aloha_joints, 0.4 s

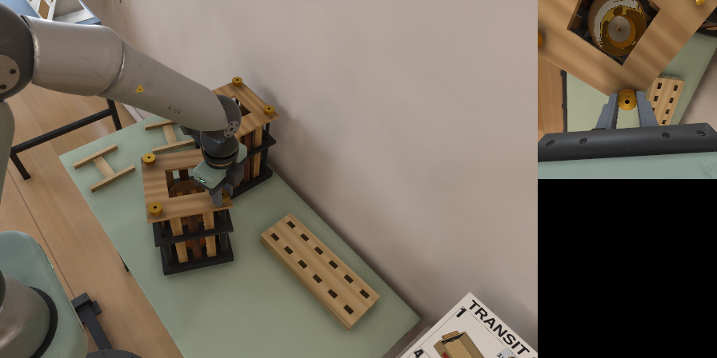R joints 2 22 3 115 -2 43 75, 492 3 277, 0 -1 -100, 96 29 0, 25. Torso joints 591. Base. Camera 214 -436 985, 42 46 -78, 78 -62 6
[0.027, 0.389, 0.045, 2.006, -0.035, 0.745, 1.316, 0.23, 0.591, 0.000, 0.000, 0.000]

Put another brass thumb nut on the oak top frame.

[-0.118, 0.393, -0.121, 2.011, 0.065, 0.737, 2.110, 0.15, 0.592, 0.000, 0.000, 0.001]
